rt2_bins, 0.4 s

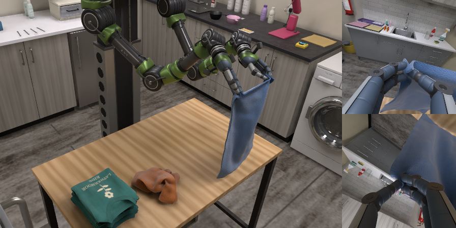R 785 -57 1267, 71 0 -70, -45 76 -46, 0, tips 0 -2 144, 12 14 145, -12 10 148. L 780 156 1259, 93 3 -38, 8 -99 11, 0, tips 0 24 143, 12 7 143, -12 10 140. Base. Camera 1392 -951 1851, -61 57 -56, 66 75 5

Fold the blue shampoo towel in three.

0 128 128 128 128 128 128 255 128 128 128 128 128 128 128 128 128 128 128 128 128 128 128 255 128 128 128 128 128 128 128 128 128 128 128 128
